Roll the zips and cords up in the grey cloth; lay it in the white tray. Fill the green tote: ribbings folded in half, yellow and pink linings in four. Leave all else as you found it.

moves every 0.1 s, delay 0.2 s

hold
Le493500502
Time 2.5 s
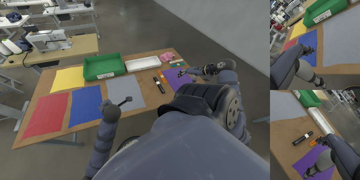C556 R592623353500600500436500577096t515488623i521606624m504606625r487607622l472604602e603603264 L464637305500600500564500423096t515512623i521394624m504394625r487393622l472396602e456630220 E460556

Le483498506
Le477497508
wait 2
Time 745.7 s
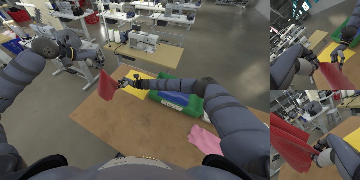C552 R468628359415542470467500594000t517543621i521557624m504557624r488554622l473556609e579576312 L451580355520596519431528433000t515455622i521442625m504444623r488445622l472443609e374570276 E500552

Rr500499500l500499500
Rt500510496r500499500
Ri500490497m500495498l500499500
Rr500499500
hold
Rt501511496r500499500l500499500
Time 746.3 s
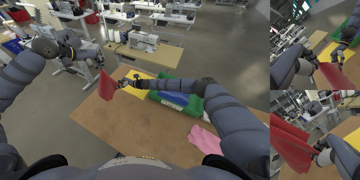C552 R468628359415542470467500594000t516543621i522556625m504554624r488552622l473554609e579576312 L451580355520596519431528433000t515455622i521442625m504444623r488445622l472443609e374570276 E500552

Rr500499500
Ri499490496
Rm501497499r500499500l500499500
hold
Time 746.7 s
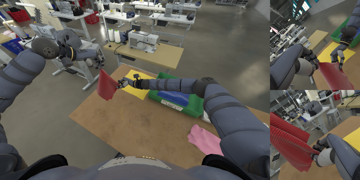C552 R468628359415542470467500594000t517543622i522557625m504554624r488552622l473554609e579576312 L451580355520596519431528433000t515455622i521442625m504444623r488445622l472443609e374570276 E500552

hold
Rm500496499
hold
Ri498489496
Rt500512495
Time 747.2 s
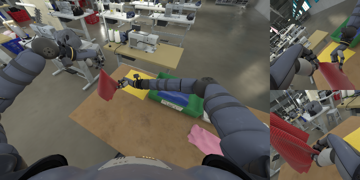C552 R468628359415542470467500594000t517543622i522557625m504554624r488551622l473553609e579576312 L451580355520596519431528433000t515455622i521442625m504444623r488445622l472443609e374570276 E500552

Rr500499500l500499500
hold
hold
hold
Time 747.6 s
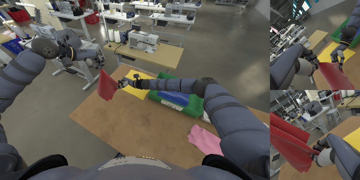C552 R468628359415542470467500594000t516543622i521557625m504553624r488550622l473552609e579576312 L451580355520596519431528433000t515455622i521442625m504444623r488445622l472443609e374570276 E500552

hold
R503499501500500499500 L501500500500499500500
R506498502501501498500 L502501501500498500500
R510498503502501497500 L503502501500498500500
R513498502503502496500 L504502501499497500500
R516497503503502494500 L505502502499495500500
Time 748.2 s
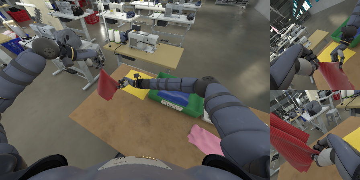C552 R470628359415544471468500595000t516543622i521557625m504553624r488550622l473552609e581574312 L452581355520596519432528432000t515455622i521442625m504444623r488445622l472443609e375570276 E500552

R519496504503502493500 L506502503499494500500
R520495505503503493500 L506503503500494500500
R521495504504503493500 L506503503500494501500
R520494503504503493500 L507504503499494501500
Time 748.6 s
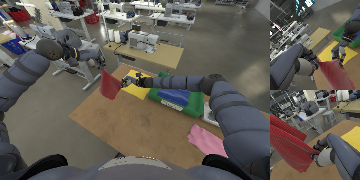C552 R479627361419554477471498596000t516543622i521557625m504553624r488550622l473552609e586569312 L454582356518596520438527426000t515455622i521442625m504444623r488445622l472443609e376571278 E500552

R520494504504503492500 L507503504499494500500
R520494504503503492500 L507503504499494500500
R519493503503503492500 L506503503499494500500
R519492502503503492500 L506504503499494500500
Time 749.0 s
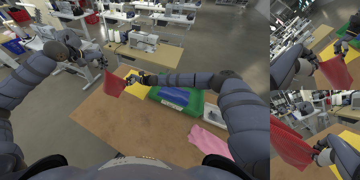C552 R486625363424563483475496597000t516543622i521557625m504553624r488550622l473552609e592562311 L456583358516597520444526421000t515455622i521442625m504444623r488445622l472443609e378572281 E500552

R519492502503503492500e508476498 L506504503499494500500
R519491503503503492500e506475499 L506504503499494500500e503500504
R518491502503503492500e505476498 L507504503499494500500e506501508
R517491502503503492500 L507504504499494500500
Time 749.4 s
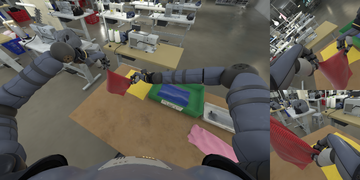C552 R495623365431572490479494598000t516543622i521557625m504553624r488550622l473552609e595554310 L459586359514597520451524416000t515455622i521442625m504444623r488445622l472443609e380573284 E500552

R517490502503503492500 L506503504499494500500
R516489502503503492500 L506502504499494500500
R515489501503503492500 L506503503499494500500
R515489501503503492500 L507504503499494500500
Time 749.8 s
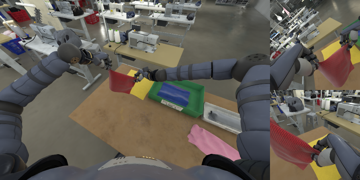C552 R503618366440580496483492598000t516543622i521557625m504553624r488550622l473552609e598544308 L461587361513597519459523412000t515455622i521442625m504444623r488445622l472443609e383574287 E500552

R515489500502503492500 L506504503499494500500
R514488501502503492500 L506503503499494500500
R514488501502503492500 L506503503500494500500
R513488500502504492500e502485495 L507504503500494500500
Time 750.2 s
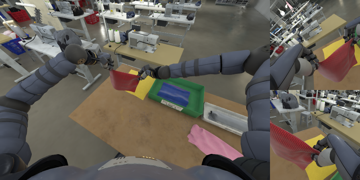C552 R510614366449586502487490599000t516543622i521557625m504553624r488550622l473552609e598535306 L464588362511598519467521408000t515455622i521442625m504443623r488445622l472443609e387576291 E500552

R512488500502504492500e504490495 L507504503499494500500
R512488500502503492500e504492495 L506503504499494500500
R511487501502503491500e504495496 L506503504499494500500
R510487500502504491500e504496496 L506504503499494499500
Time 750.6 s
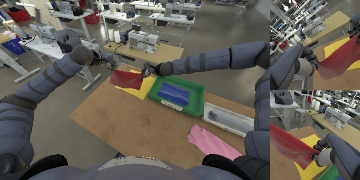C552 R516609367460591507491488599000t516543622i521557625m504553624r488550622l473552609e599529304 L467590364510598519476521405000t515455622i521442625m504443623r488445622l472443609e391577294 E500552

R509487500502504492500e503497497 L506503503499494499500
R508487500502504492500e502498498 L506504503499494500500
R508487500502504492500e499492498 L506503504500494500500
R508487500502504492500 L507503503500495500500
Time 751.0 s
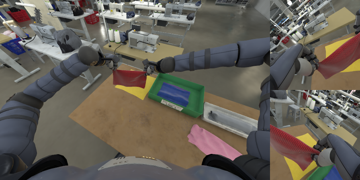C552 R520603367472595512495486599000t516543622i521557625m504553624r488550622l473552609e601528303 L469591365509598518484519403000t515455622i521442625m504443623r488445622l472443609e395578297 E500552

R507487500502503492500 L506503503499495500500
R505488499501503493500 L505503503499495500500
R505490499501503494500 L504503503499495499500
R504491500501503495500 L504502502500496499500
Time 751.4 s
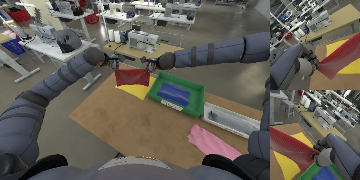C552 R524598367484598516498484599000t516543622i521556625m504553624r488550622l473552609e599523302 L472593367508598518492518402000t515455622i521442625m504443623r488445622l472443609e399579300 E500552

R503493500500502496500 L503502501500497500500
R501494500500501497500 L502501501
R501496500500501498500 L501500501500499500500
L501500500500499500500
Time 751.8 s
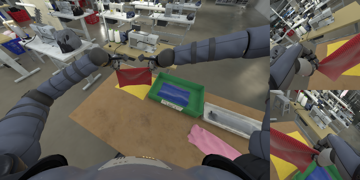C552 R526594367492598517501483599000t516543622i521556625m504553624r488550622l473552609e597520302 L473594367507598517498518402000t515455622i521442625m504443623r488445622l472443609e401580301 E500552

hold
L500500500
hold
hold
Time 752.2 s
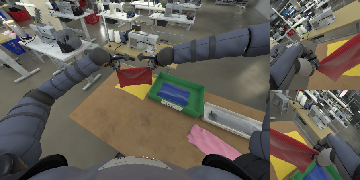C552 R526594367493598517501483599000t516543622i521556625m504553624r488550622l473552609e597519302 L474594368507598518499518402000t515455622i521442625m504443623r488445622l472443609e402580301 E500552

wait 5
B500500498
B500500490
B500500475
L502500500 B500500459
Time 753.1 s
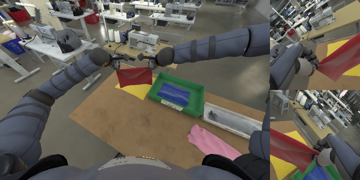C552 R526594367493598517501483599000t516543622i521556625m504553624r488550622l473552609e597519302 L474594368507598518499518402000t515455622i521442625m504443623r488445622l472443609e402580301 E500552

R503500499 L504499500 B500500446
R504500499 B500500436
R503499499501501500500 B500500430
L501500499 B500500427
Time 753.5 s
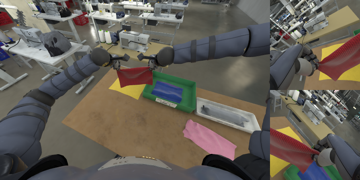C552 R526594367493598517501483599000t516543622i521556625m504553624r488550622l473552609e599519299 L474594368507598518498518402000t515455622i521442625m504443623r488445622l472443609e404580304 E500552

B500500428
B500500433
R500500500 B500500442
L499500500 B500500453
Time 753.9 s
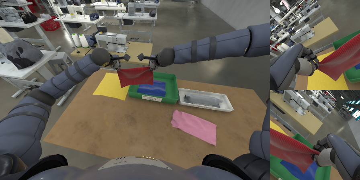C552 R527594367493598518502482598000t516543622i521556625m504553624r488550622l473552609e599519299 L474594368507598518498518402000t515455622i521442625m504444623r488445622l472443609e404580304 E500552

R498500500 B500500466
L497500500 B500500481
hold
R497500500 L497500499
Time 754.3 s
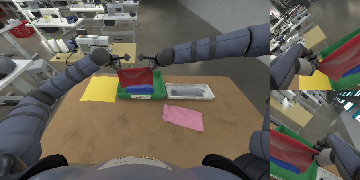C552 R526594367493598518502482598000t516543622i521556625m504553624r488550622l473552609e597519301 L474594368507598518498518402000t515455622i521442625m504444623r488445622l472443609e402580302 E500552

R498500500
hold
R501500500500499500500 L501499500
hold
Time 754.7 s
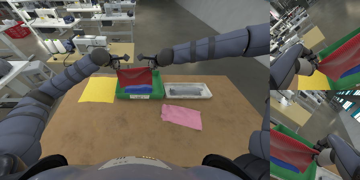C552 R526594367493598518502482598000t516543622i521556625m504553624r488550622l473552609e597519302 L474594368507598518499518402000t515455622i521442625m504444623r488445622l472443609e402580301 E500552

hold
hold
hold
hold
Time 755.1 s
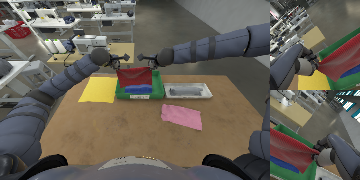C552 R526594367493598518501482598000t516543622i521556625m504553624r488550622l473552609e597519302 L474594368507598518499518402000t515455622i521442625m504444623r488445622l472443609e402580301 E500552

R500505500e500505500 L500505500e500505500
R500513500e500513500 L500513500e500513500
R500521500e500520500 L500521500e500520500
R500523500e500522500 L500523500e500522500
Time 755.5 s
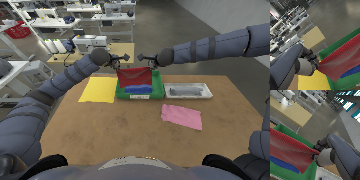C552 R526594367493598518501482598000t516543622i521556625m504553624r488550622l473552609e597521302 L474594368507598518499518402000t515455622i521442625m504444623r488445622l472443609e402581301 E500552

R500520500e500521499 L500520500e500521500
R500513500e500515499 L500513500e500515501
hold
L500500499
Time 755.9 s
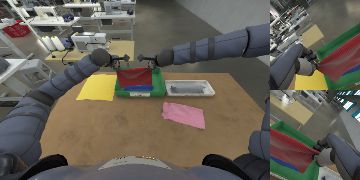C552 R526594367493598518501482598000t516543622i521556625m504553624r488550622l473552609e597520302 L474594368507598517499518402000t515455622i521442625m504444623r488445622l472443609e402580301 E500552

R500499499
hold
hold
hold
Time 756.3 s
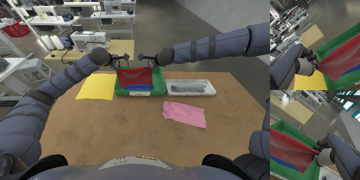C552 R526593367493598518501482598000t516543622i521556625m504553624r488550622l473552609e597519302 L474594368507598518499518402000t515455622i521442625m504444623r488445622l472443609e402580301 E500552

hold
R501501500 L502500500
R503503501499500500500 L503500500499500500500
R505505501 L506501501
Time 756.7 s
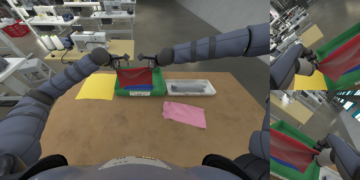C552 R526594367493598518501482598000t516543622i521556625m504553624r488550622l473552609e597519302 L474594368507598518499518402000t515455622i521442625m504444623r488445622l472443609e402580301 E500552

R506507501499500500500 L507502501499500500500
R507510502498499500500 L509503501498499500500
R508511502498499500500 L510503501498499500500
R509512502498500500500e508511500 L511505502498500500500
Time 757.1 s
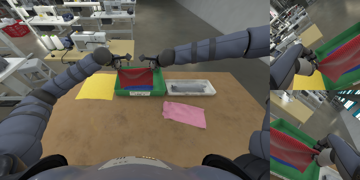C552 R529597368493599516500484599000t516543622i521556625m504553624r488550622l473552609e598521302 L477594368507599515499515401000t515455622i521442625m504444623r488445622l472443609e405580303 E500552

R509513502498500500500e509517501 L510506502498500500500
R507514501497500500500e508515501 L508506501498500500500
R506514501 L506506501498499500500
R504513501498500500500 L505507500497499500500
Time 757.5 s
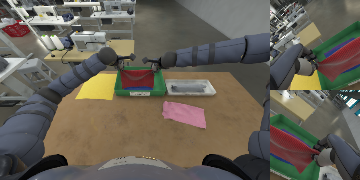C552 R532603368493599512500488599000t516543622i521556625m504553624r488550622l473552609e601527302 L481597369507599512499512401000t515455622i521442625m504444623r488445622l472443609e408581305 E500552

R503515500498500500500 L504509500497500500500
R502515500498500500500 L502509500498500500500
R501515500498500500500 L501510500498500500500
R500514500498500500500 L500511500498500500500
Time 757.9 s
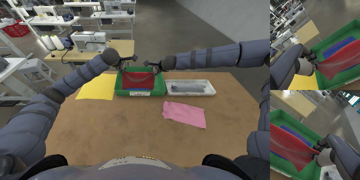C552 R534609369493599509500491600000t516543622i521556625m504553624r488550622l473552609e602531303 L483601369507599509500509400000t515455622i521442625m504444623r488445622l472443609e411582305 E500552

R500515499498500500500 L500512499498500500500
R500515499498500500500e496505504 L500512499
R500515500e495504504 L500512501499500500500
R500513504e496507504 L499511505
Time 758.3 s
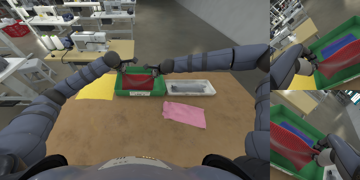C552 R534615368493600506500494600000t516543622i521556625m504553624r488550622l473552609e601534305 L483606368507600506500506400000t515455622i521442625m504444623r488445622l472443609e411584305 E500552

R499511507e496507504 L500510510
R500508510 L500508513
R500508509 L500507513
R500507509 L500506513
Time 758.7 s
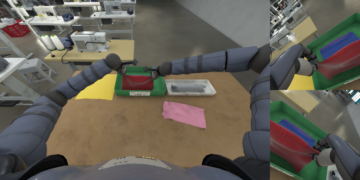C552 R534621372493600505500495600000t516543622i521556625m504553624r488550622l473552609e599536306 L482610373507600505500505400000t515455622i521442625m504444623r488445622l472443609e412585304 E500552

R500507509 L500506513
R500507508 L500506512
R500506507 L500506511
R500504506 L500505510
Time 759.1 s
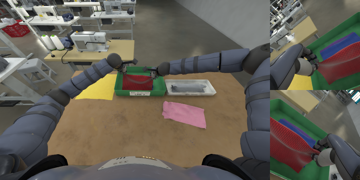C552 R534623375493600505500495600000t516543622i521556625m504553624r488550622l473552609e597539308 L483613378507600505500505400000t515455622i521442625m504444623r488445622l472443609e414585305 E500552

R500503505e500507501 L500503508
R500502504e501510501 L500502506
R500501503e502508500 L500501504
R500500501e501504500
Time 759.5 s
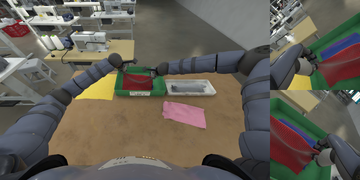C552 R534625377493600505500495600000t516543622i521556625m504553624r488550622l473552609e596541309 L483615381507600505500505400000t515455622i521442625m504444623r488445622l472443609e416585306 E500552

Re502502499
hold
hold
hold
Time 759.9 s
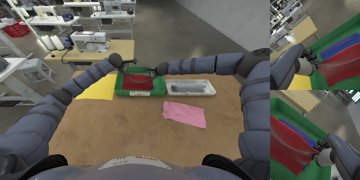C552 R534625377493600506500494600000t516543622i521556625m504553624r488550622l473552609e597543308 L483615382507600505500505400000t515455622i521442625m504444623r488445622l472443609e416585306 E500552

hold
R500501501 L500502502
R500503503 L500504504
R499505505 L500507506
R500505506 L500508508
R500507507 L500510510
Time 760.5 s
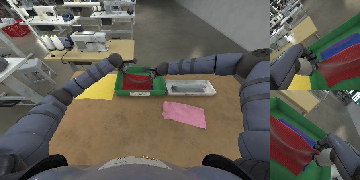C552 R534626378493600506500494600000t516543622i521556625m504553624r488550622l473552609e596544309 L483616383507600505500505400000t515455622i521442625m504444623r488445622l472443609e417586306 E500552

R500508508 L500512512
R500508509 L501513513
R500508510 L501512513
R500508509 L500512512
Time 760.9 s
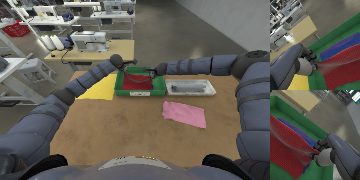C552 R534629382493600505500495600000t516543622i521556625m504553624r488550622l473552609e594546310 L483620388507600505500505400000t515455622i521442625m504444623r488445622l472443609e420587307 E500552

R500508508 L500513512
R500508508 L500514512
R500509508 L500513511
R500508509499500500500 L500513511
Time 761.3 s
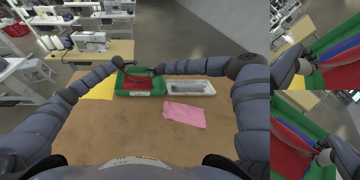C552 R534633385493600505500495600000t516543622i521556625m504553624r488550622l473552609e591549312 L483626393507600505500505400000t515455622i521442625m504444623r488445622l472443609e424587308 E500552

R500508509 L500513512
R500508508e491503504 L501513512e509498503
R501508508 L500513512
R500507509500500500500 L500513512
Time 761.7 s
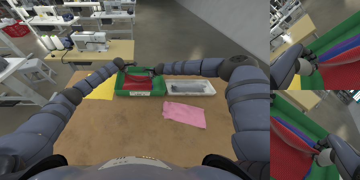C552 R534636389493600504500496600000t516543622i521556625m504553624r488550622l473552609e588551313 L483632398507600505500505400000t515455622i521442625m504444623r488445622l472443609e428587309 E500552

R500508509499500500500 L500513512
R500507509499500500500 L500512513
R500507509499500500500 L501511513
R500506509499500500500 L501510513
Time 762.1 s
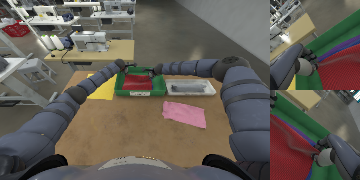C552 R534639393493600503500497600000t516543622i521556625m504553624r488550622l473552609e584554314 L483637403507600505500505400000t515455622i521442625m504444623r488445622l472443609e434587310 E500552

R499505509499500500500 L500508512
R500504507499500500500 L500507510
R500504506499500500500 L500506508
R500502505499500500500 L500505506
